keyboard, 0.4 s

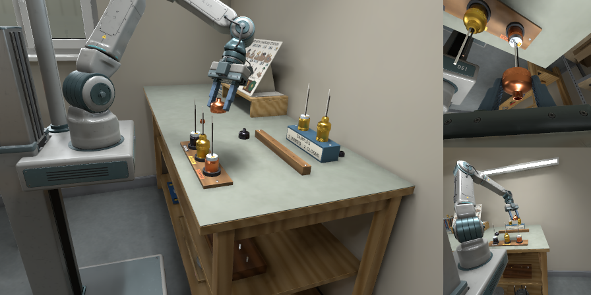R -3 213 820, -29 87 -41, 81 0 -58, 46. Base. Camera 432, 1 39 92, 100 -2 0

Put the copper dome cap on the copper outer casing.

> a14 f9 s19 x10
